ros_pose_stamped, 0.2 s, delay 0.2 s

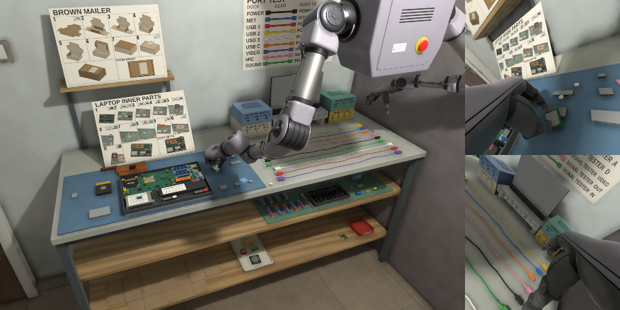R 320 -370 173, 0 0 -100, 97 25 0, 96, tips 15 -12 123, 26 105 124, 5 106 125, -16 106 122, -40 102 103. L 318 483 40, 22 -3 -97, -78 -60 -16, 8, tips 15 -30 125, 22 -63 126, 5 -44 74, -11 -40 66, -27 -38 60. Base. Camera -831 858 814, 80 -31 -52, -36 -93 0
right_pose: {position: {x: 0.3198, y: -0.3702, z: 0.1726}, orientation: {x: 0.614, y: 0.789, z: 0.001, w: 0.001}}
right_gripper: {position: 0.0960}
right_thumb: {thumb_x: 0.0150, thumb_y: -0.0120, thumb_z: 0.1231}
right_index: {index_x: 0.0259, index_y: 0.1055, index_z: 0.1244}
right_middle: {middle_x: 0.0050, middle_y: 0.1063, middle_z: 0.1253}
right_ring: {ring_x: -0.0161, ring_y: 0.1062, ring_z: 0.1217}
right_little: {little_x: -0.0397, little_y: 0.1020, little_z: 0.1032}
left_pose: {position: {x: 0.3181, y: 0.4835, z: 0.0401}, orientation: {x: -0.888, y: 0.447, z: -0.106, w: 0.037}}
left_gripper: {position: 0.0081}
left_thumb: {thumb_x: 0.0151, thumb_y: -0.0301, thumb_z: 0.1245}
left_index: {index_x: 0.0218, index_y: -0.0627, index_z: 0.1255}
left_middle: {middle_x: 0.0050, middle_y: -0.0438, middle_z: 0.0744}
left_ring: {ring_x: -0.0113, ring_y: -0.0402, ring_z: 0.0659}
left_little: {little_x: -0.0271, little_y: -0.0377, little_z: 0.0597}
base: {forward: 0.0000, left: 0.0000, turn_left: 0.000}

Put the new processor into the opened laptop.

right_pose: {position: {x: 0.3199, y: -0.3701, z: 0.1726}, orientation: {x: 0.614, y: 0.789, z: 0.001, w: 0.000}}
right_thumb: {thumb_x: 0.0150, thumb_y: -0.0119, thumb_z: 0.1231}
right_index: {index_x: 0.0259, index_y: 0.1054, index_z: 0.1244}
right_middle: {middle_x: 0.0050, middle_y: 0.1062, middle_z: 0.1253}
right_ring: {ring_x: -0.0161, ring_y: 0.1062, ring_z: 0.1218}
left_pose: {position: {x: 0.3211, y: 0.4822, z: 0.0278}, orientation: {x: -0.887, y: 0.448, z: -0.107, w: 0.037}}
left_gripper: {position: 0.0080}
left_thumb: {thumb_x: 0.0152, thumb_y: -0.0299, thumb_z: 0.1246}
left_index: {index_x: 0.0222, index_y: -0.0627, index_z: 0.1255}
left_middle: {middle_x: 0.0050, middle_y: -0.0438, middle_z: 0.0745}
left_ring: {ring_x: -0.0116, ring_y: -0.0401, ring_z: 0.0658}
